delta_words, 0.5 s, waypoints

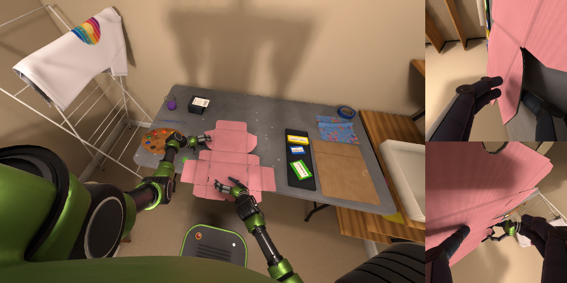R 60 848 309, -63 43 64, -76 -48 -43, 88, tips 0 -55 145, 12 51 146, -12 51 146. L -17 833 578, 94 16 32, -21 97 15, 13, tips 0 32 145, 12 2 143, -12 2 143. Base. Camera 1650, 0 83 56, 100 0 0

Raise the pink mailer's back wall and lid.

R right 2 down 13 near 2 tipnear 2 tipleft 1 open 17t500483497i500500500m500500500 L right 2 down 3 near 1 tipright 1 close 13t500491499i500505499m500505499 B500500500
